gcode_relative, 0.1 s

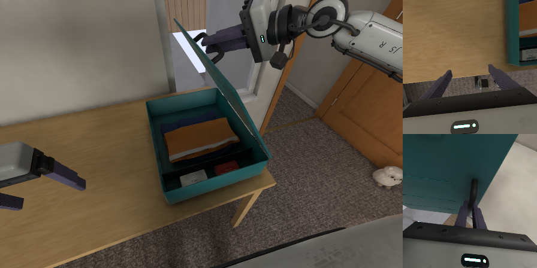R 607 -158 1159, 66 65 -37, -4 52 85, 14. L 364 270 978, 17 2 -99, 11 -99 0, 112. Base. Head -14 49. Camera 146 -19 1335, 64 -16 -75, -25 -97 0

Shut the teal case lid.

T1 G91 G1 X-1.2 Y11.5 Z-6.6 A-2.4 B-0.4 C-0.2 S0.0
